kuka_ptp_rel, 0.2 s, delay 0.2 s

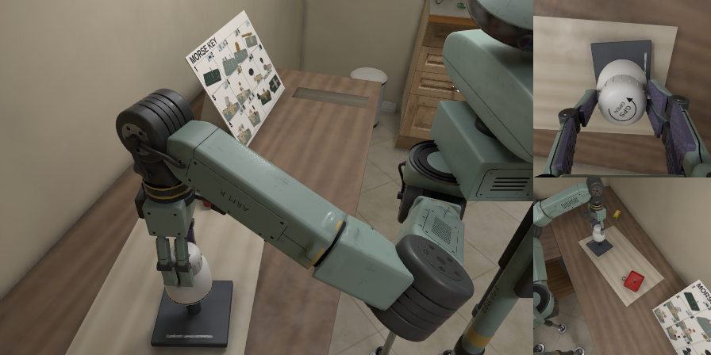R joints -69 111 68 88 68 112 156, 684 175 169, 0 0 -100, 7 100 0, 62. Torso joints 570. Base. Camera 553 578 664, 0 -77 -63, -100 0 0

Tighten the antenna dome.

PTP_REL {A1 -0.83, A2 2.08, A3 1.98, A4 0.07, A5 -2.01, A6 -2.02, A7 -19.38}
GRIP(62.9)
